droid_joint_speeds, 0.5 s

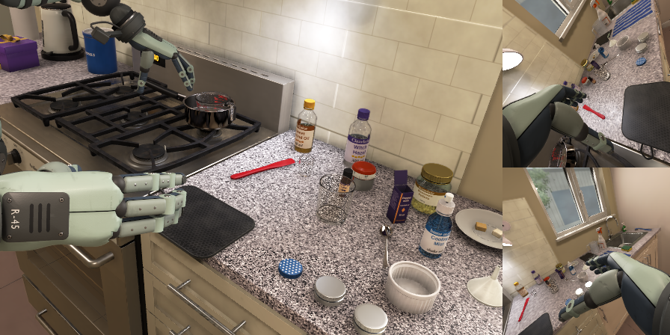R joints 143 59 85 120 42 -6 27, 450 -73 375, 13 93 -35, 99 -12 3, 81, tips 13 -10 103, 18 89 104, 3 90 105, -11 90 102. L joints 164 -11 -82 109 -69 -28 -4, 362 431 280, 9 0 -100, -97 -21 -9, 81, tips 13 10 103, 18 -89 104, 3 -89 105, -11 -90 102. Torso joints 679. Camera 572 -395 581, -3 87 -49, 100 7 7

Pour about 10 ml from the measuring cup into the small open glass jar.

[0.00, 0.00, 0.00, 0.01, 0.00, 0.00, 0.00, 0.00, 0.000, 0.000, 0.000, 0.000, 0.000, 0.000, 0.000, 0.000, 0.000, 0.000, 0.000, 0.000, -0.31, -0.01, -0.19, 0.15, 0.18, 0.56, 0.34, 0.00, 0.000, 0.000, 0.000, 0.000, 0.000, 0.000, 0.000, 0.000, 0.000, 0.000, 0.000, 0.000, 0.001]
